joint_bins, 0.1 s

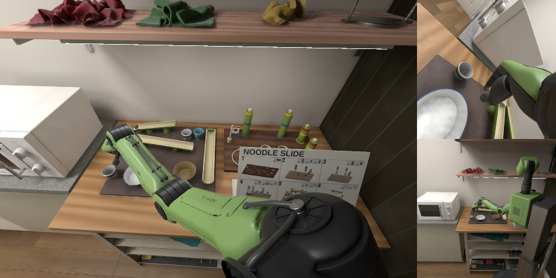R joints 45 -8 58 -62 -39, 728 -77 111, 21 -27 -94, 81 59 1, 4, tips 15 33 125, 15 61 126, 7 44 74, -10 40 66. Torso joints 765. Base. Head -40 45. Camera 113 -52 693, 54 -46 -70, -64 -77 0

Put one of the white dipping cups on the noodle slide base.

128 128 127 128 128 11 128 128 128 128 128 128 128 128 128 128 128 128 128 128 128 128 128 128
